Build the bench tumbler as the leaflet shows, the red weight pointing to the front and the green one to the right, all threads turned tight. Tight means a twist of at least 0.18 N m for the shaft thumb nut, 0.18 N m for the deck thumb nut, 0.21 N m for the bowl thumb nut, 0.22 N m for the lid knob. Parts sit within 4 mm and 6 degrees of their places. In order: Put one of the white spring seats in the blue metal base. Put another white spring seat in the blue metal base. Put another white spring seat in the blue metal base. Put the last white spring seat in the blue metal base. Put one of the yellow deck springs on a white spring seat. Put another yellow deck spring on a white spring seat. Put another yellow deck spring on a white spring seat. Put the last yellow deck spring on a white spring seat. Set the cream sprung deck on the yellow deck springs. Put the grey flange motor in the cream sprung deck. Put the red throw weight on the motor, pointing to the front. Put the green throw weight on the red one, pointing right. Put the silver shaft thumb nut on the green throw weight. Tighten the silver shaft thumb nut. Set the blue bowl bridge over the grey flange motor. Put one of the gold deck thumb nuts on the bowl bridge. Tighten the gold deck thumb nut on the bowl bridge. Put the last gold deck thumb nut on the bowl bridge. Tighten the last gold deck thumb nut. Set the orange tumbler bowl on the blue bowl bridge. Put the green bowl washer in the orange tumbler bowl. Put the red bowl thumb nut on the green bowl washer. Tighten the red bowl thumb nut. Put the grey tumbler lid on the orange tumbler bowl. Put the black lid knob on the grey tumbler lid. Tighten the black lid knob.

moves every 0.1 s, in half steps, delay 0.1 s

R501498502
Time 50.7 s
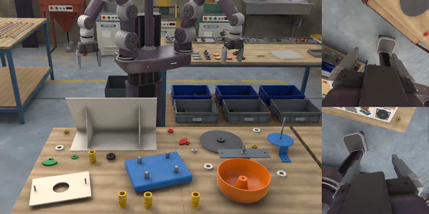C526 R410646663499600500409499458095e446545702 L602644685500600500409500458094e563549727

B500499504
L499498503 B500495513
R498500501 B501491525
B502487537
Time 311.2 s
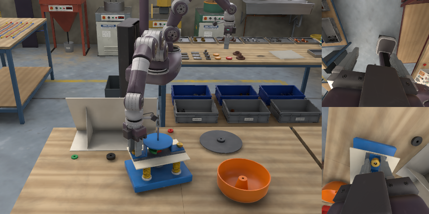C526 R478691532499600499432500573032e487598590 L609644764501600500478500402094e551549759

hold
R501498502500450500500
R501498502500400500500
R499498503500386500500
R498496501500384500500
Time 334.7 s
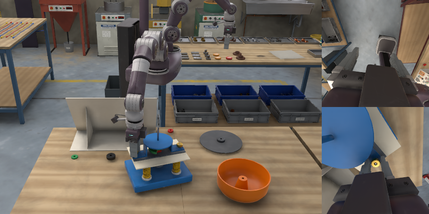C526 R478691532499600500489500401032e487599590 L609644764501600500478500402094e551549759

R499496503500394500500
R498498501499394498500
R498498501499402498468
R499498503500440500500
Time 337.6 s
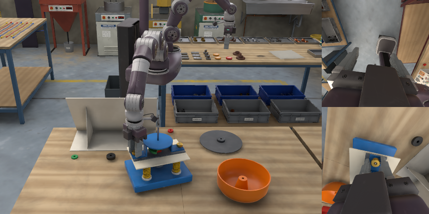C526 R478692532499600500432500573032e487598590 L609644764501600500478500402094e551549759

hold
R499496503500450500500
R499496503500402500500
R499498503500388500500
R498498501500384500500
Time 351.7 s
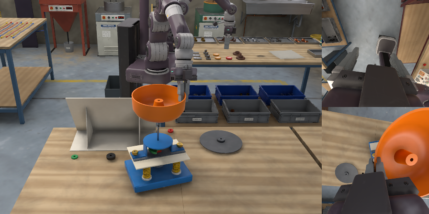C526 R526638545500594467406489467010e509557625 L609644764501600500478500402094e551549759

R496502505
R498498504
hold
hold
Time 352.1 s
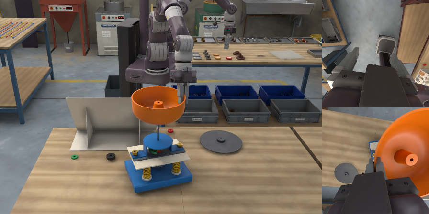C526 R526640545500594467406489467010e509557625 L609644764501600500478500402094e551549759

R498518504
R498546504
R497562502
R497564502
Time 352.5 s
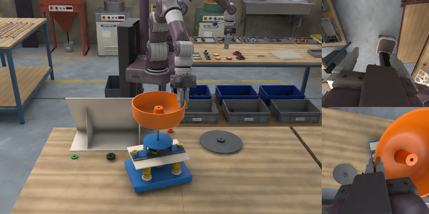C526 R526647545500594467406489467010e510559623 L609644764501600500478500402094e551549759

R496566505
R496564505
R496552505
R498538504
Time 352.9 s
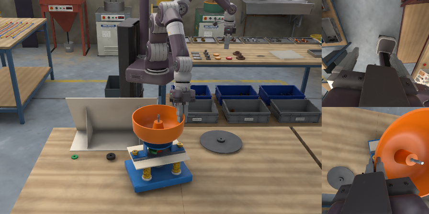C526 R526663545500594467406489467010e511565617 L609644764501600500478500402094e551549759

R498522504
R496512505
R497502502
hold
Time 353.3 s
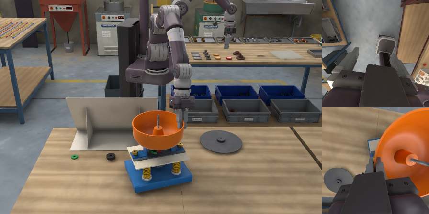C526 R526668545500594467406489467010e512568614 L609644764501600500478500402094e551549759

hold
hold
R498498504500500500512
hold
hold
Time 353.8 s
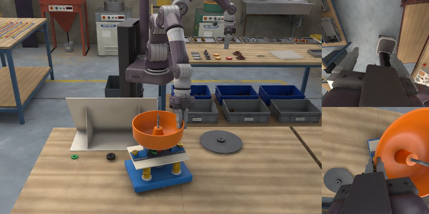C526 R526668545501594467406489467022e512569614 L609644764501600500478500402094e551549759

hold
R498484501
R498458501
R494434502
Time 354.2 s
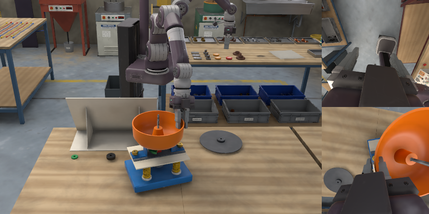C526 R526667545500594467406489467022e512568615 L609644764501600500478500402094e551549759

R489422505501498502500
R469424508502494506530
R441442511504490510500
R418462516506486513500
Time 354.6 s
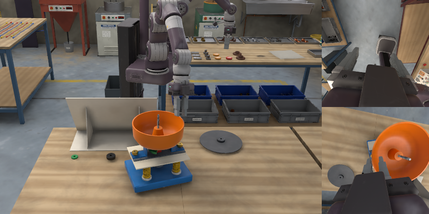C526 R522652546499594467407487465022e509561621 L609644764501600500478500402094e551549759

R401478520506484517500
R394492520507482519500
R395504521509482518500
R394512523511482517500
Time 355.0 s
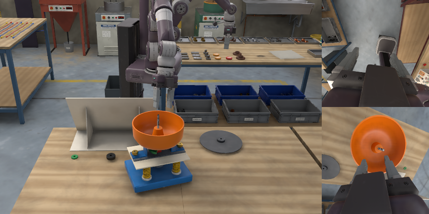C526 R502646549492595471414478453052e502557625 L609644764501600500478500402094e551549759

R394514523513482518500
R394518523513484518500
R398526522512484516500
R402538522513484513500
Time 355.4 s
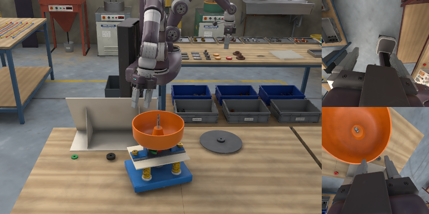C526 R479650554483596478425473440052e495558624 L609644764501600500478500402094e551549759

R410550522512484511500
R416560520512486511500
R417562519512486511500
R417564519513486509500
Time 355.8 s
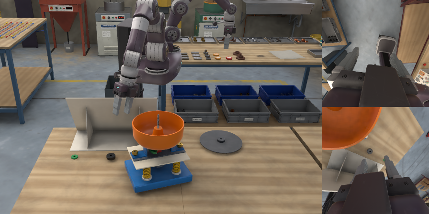C526 R459660558478596485435474429052e487563619 L609644764501600500478500402094e551549759

R416564520513486509500
R417564519511486507500
R419564521513486506500
R417564519513486506500
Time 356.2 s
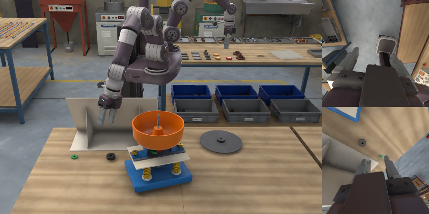C526 R441674562474596492444478420052e477572612 L609644764501600500478500402094e551549759

R419564518513486506500
R420564520515486505500
R419564521515486505500
R419564521514486503500
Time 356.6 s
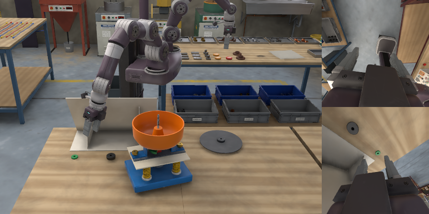C526 R423689565472596500454486413052e465585607 L609644764501600500478500402094e551549759

R420564520513486501500
R429560519513488501500
R446554515510490501500
R466542510506494501500
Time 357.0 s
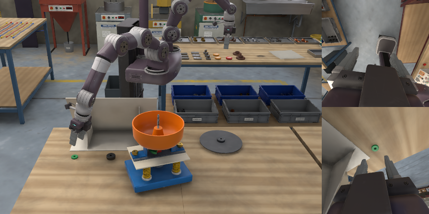C526 R406702569471595508462496407052e454601605 L609644764501600500478500402094e551549759

R483528506
R493518504501498502500
R497510502
hold
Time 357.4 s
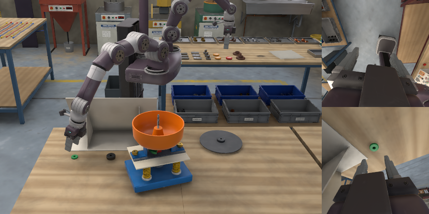C526 R401709570470595510465499406052e451609604 L609644764501600500478500402094e551549759

R501500502
hold
R501498502
hold
hold
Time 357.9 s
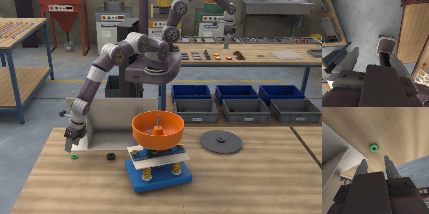C526 R401710570470595510466499406052e451610604 L609644764501600500478500402094e551549759

L501500502
R504498502
hold
R503498501
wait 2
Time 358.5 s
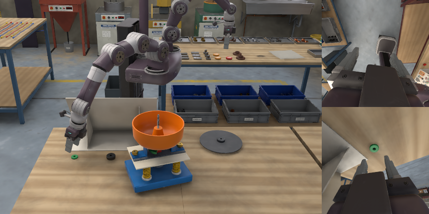C526 R401711570470595510465499406052e451610604 L609644764501600500478500402094e551549759

R501524502
R500548500
R502546499
R503530501
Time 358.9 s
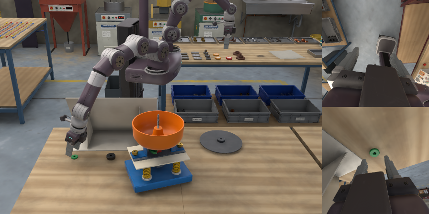C526 R401717570470595510465499406052e450615603 L609644764501600500478500402094e551549759

R501520502
R502512503
R501504502
hold
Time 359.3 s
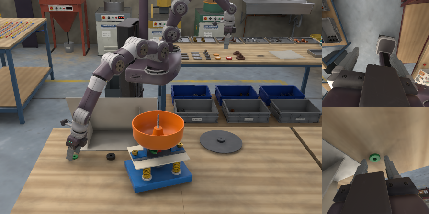C526 R401722570470595510465499406052e450620603 L609644764501600500478500402094e551549759

hold
R501498502500500500460
R501498502500500500460
R501498502500500500460
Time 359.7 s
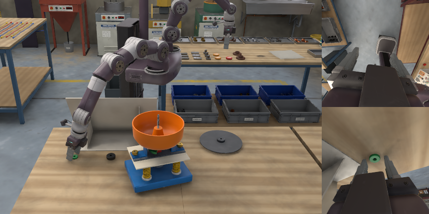C526 R401722570470595510466499406035e450620603 L609644764501600500478500402094e551549759

R501496502500500500490
R501494502500500500490
R501484502500500500490
R501472502
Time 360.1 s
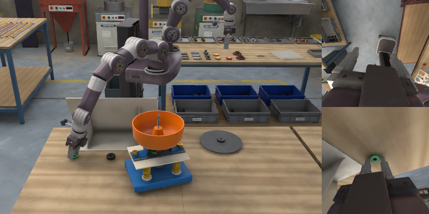C526 R401721570470595510466499406031e450620603 L609644764501600500478500402094e551549759

R501468502
R502474503
R501486502
hold
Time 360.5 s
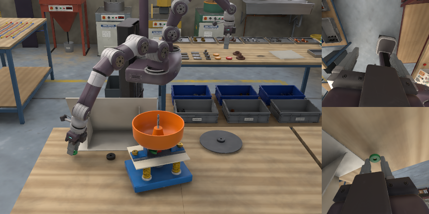C526 R401716570470595510466499406031e450615603 L609644764501600500478500402094e551549759

hold
R501494502 L501496502
R501484502e499484498 L502488503e500488500
R501472502e499472498 L502476503e502474499
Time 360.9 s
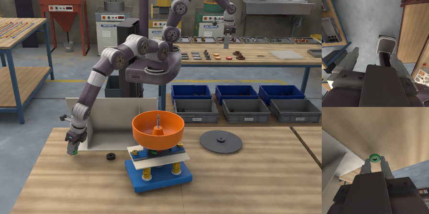C526 R401715570470595510466499406031e451614603 L609644764501600500478500402094e551549759

R501460502e500464500 L501464502e500462500
R501452502e501456502 L501454502e497458499
R501448502e500452500 L501450502e496456500
R502452503e500454500 L501454502e497458499
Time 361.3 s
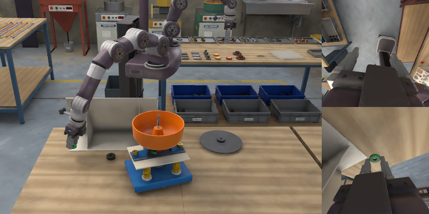C526 R401706570470595510466499406031e450606603 L609634764501600500478500402094e551541758

R501456502e500458500 L501458502e500460500
R501458502e500462500 L502460503e500460500
R501458502e500462500 L502460503e500460500
R501458502e500460500 L502462503e500460500
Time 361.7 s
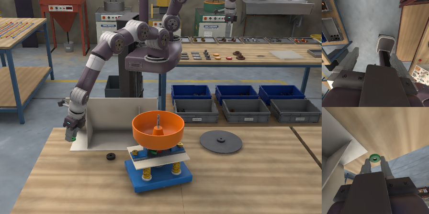C526 R401696570470595510466499406031e451596603 L609625764501600500478500402094e550532758

R502460503e500462500 L502462503e500460500
R501458502e500460500 L501460502e500460500
R501458502e500460500 L501460502e500460500
R501460502e500462500 L501462502e500460500
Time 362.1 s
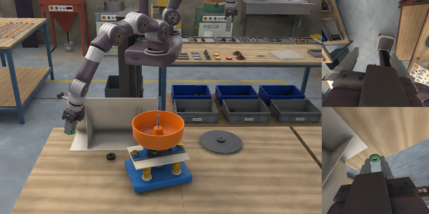C526 R401687570470595510466499406031e450587603 L609616764501600500478500402094e550523758

R501460502e500462500 L502464503e502460499
R501464502e500466500 L502466503e504460500
R501474502e499474498 L502476503e506466501
R502486503 L501490502
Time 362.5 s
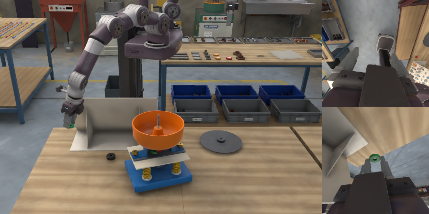C526 R401679570470595510465499406031e450579603 L609608764501600500478500402094e551514759

hold
hold
hold
hold
R520480494500496500500
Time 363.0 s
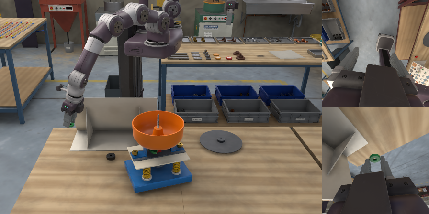C526 R401679570470595510466499406031e450577603 L609607764501600500478500402094e551512759

R542464488500492500500
R562452482500488500500
R577446480500484500500
R584442475500484500500
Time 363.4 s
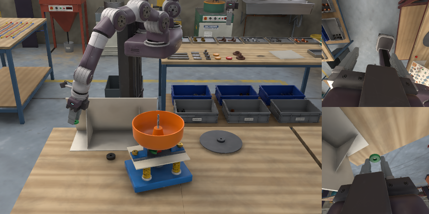C526 R409673567469595508471499404031e455569602 L608607764501600500478500402094e551512759

R584444475502484499500
R585448474502484499500
R587450476501484497500
R587452476501482497500
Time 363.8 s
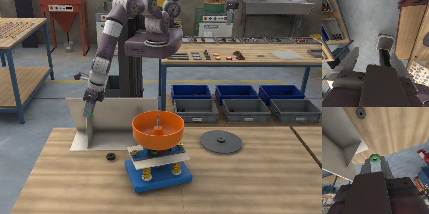C526 R428661561468595504483499401031e467556600 L609607764501600500478500402094e551512758

R587454473500482500500
R588456475500484500500
R590460474499482498500
R592462473501482497500
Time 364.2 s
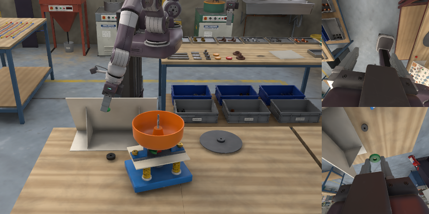C526 R447651555467595500497499400031e480547600 L609607764501600500478500402094e551512758

R591464471502482499500
R593470472500482500500
R593472472499480498500
R593474472499480498500
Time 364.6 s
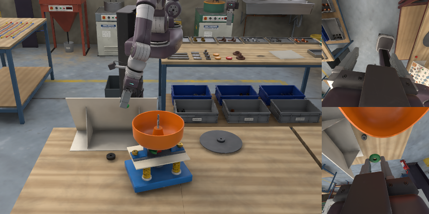C526 R468644548468595496511499401031e492542601 L609607764501600500478500402094e551512759

R595478471499482498500
R592484473501482497500
R584490475501482497500
R562502482500488500500
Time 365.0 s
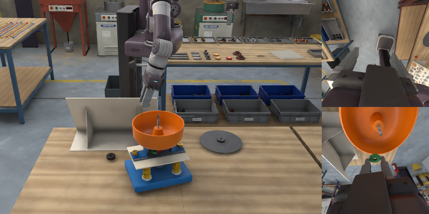C526 R489639542469595491525499403031e503541600 L609607764501600500478500402094e551512759

R536512489500492500500
R518512495
R507508500499498498500
R501504502
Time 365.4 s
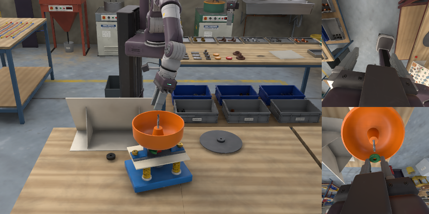C526 R499641538470595490531500405031e508545599 L609607764501600500478500402094e551512759

R499502503
hold
hold
hold
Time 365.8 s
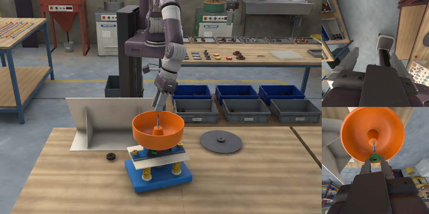C526 R499642538470595489532499405031e509545598 L609607764501600500478500402094e551512759

hold
hold
R496496505
hold
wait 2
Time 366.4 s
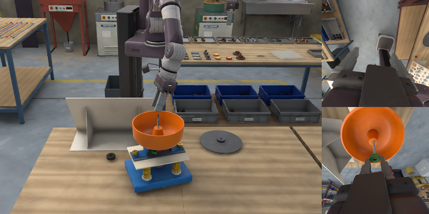C526 R499642538470595489532499405031e508545598 L609607764501600500478500402094e551512759

R497516502
R497532502498500501500
R498528504
R499516503
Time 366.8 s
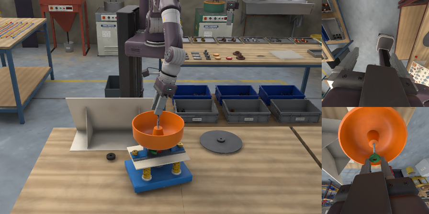C526 R499647538470595489532499405031e509547597 L609607764501600500478500402094e551512759

R499508503
hold
hold
hold
R498514504
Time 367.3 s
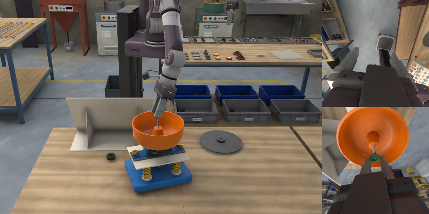C526 R499649538470595489532499405031e509549596 L609607764501600500478500402094e551512759

R498534504
R498546504
R498548504
R498538504
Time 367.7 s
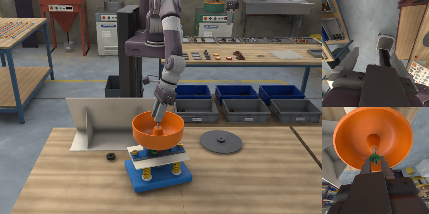C526 R499656538470595489532499405031e509553594 L609607764501600500478500402094e551512759

R498524504
R498514504
R498510504
hold
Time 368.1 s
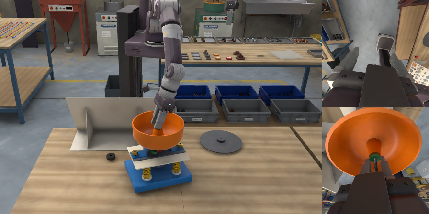C526 R499662538470595488532498405031e509558593 L609607764501600500478500402094e551512759

hold
R497502502500500500512
hold
R498500501
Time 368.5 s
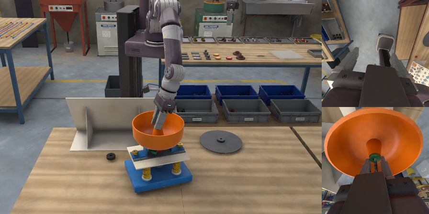C526 R499663538470595489532499405039e509559592 L609607764501600500478500402094e551512759

hold
R499492503
R500468507
R500440512502502499507
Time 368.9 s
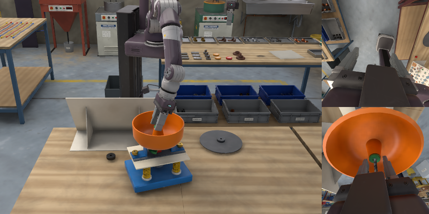C526 R499663538470595488532499405043e509559592 L609607764501600500478500402094e551512759

R504422521502504499500
R505418535502506499500
R508442554503512498500
R513474572504516500500
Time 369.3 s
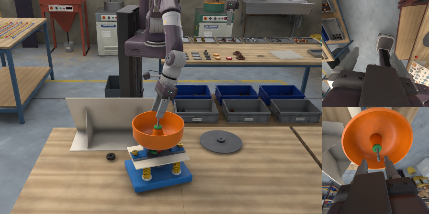C526 R500648543470595490530499404050e509546598 L609607764501600500478500402094e551512759

R516500589507518500500
R519518601507520500500
R518526607507522503500
R518530607506524506500
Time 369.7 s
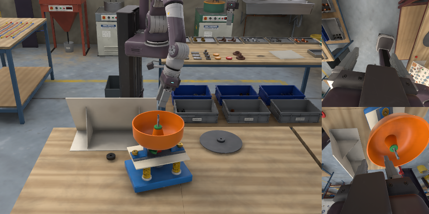C526 R504647561470595497517502401050e512539606 L609607764501600500478500402094e551512759

R518544602506522506500
R516558592506518506500
R513566584504518507500
R513572580504518507500
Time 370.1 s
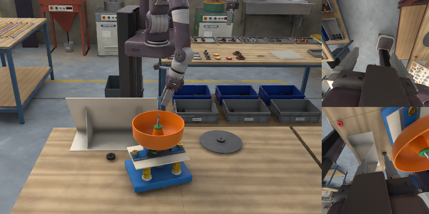C526 R508657582466594505501505400050e518542608 L609607764501600500478500402094e551512758

R512574575503516508500
R512574575501514509500
R510572576501514509500
R510572576501516509500
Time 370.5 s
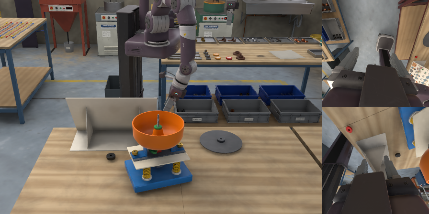C526 R511674599460591511488507401050e527555608 L609607764501600500478500402094e551512759

R510572576499516510500
R511572573498514511500
R510572572499514513500
R510572572498514511500
